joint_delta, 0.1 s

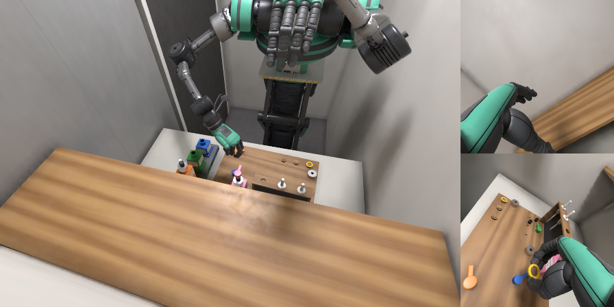R joints 45 57 -56 104 87 -57 -38, 448 -157 143, 3 0 -100, 32 95 1, 20, tips 15 29 125, 24 65 125, 7 64 126, -10 41 59, -22 41 53. L joints 96 8 -48 83 25 -96 46, 582 2 624, 50 0 -87, -87 0 -50, 96, tips 15 12 123, 21 -106 124, 4 -106 125, -13 -107 122, -28 -104 102. Torso joints 354. Base. Camera 980 46 855, -57 -23 -78, -28 96 -8

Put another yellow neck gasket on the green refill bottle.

R504522532431601439339486t500506499i500497499m500496499r500500500l500500500
